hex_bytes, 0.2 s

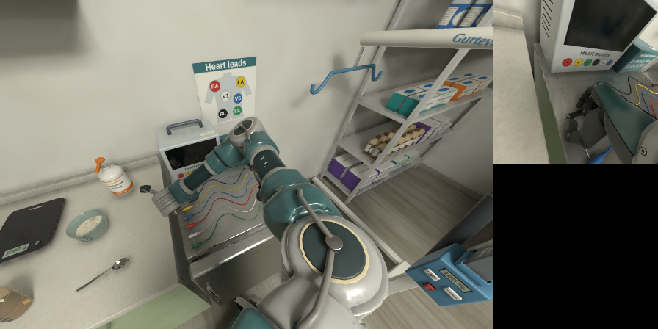R -272 625 401, -24 97 7, 30 0 95, 16, tips 17 26 106, 17 69 107, 6 44 74, -10 40 66, -22 39 59. Base. Head -53 44. Camera 1476, 0 70 71, 100 0 0

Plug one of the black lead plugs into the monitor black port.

7E382682D800800800D62800800800800800800800800800800800800800800800800800800800800
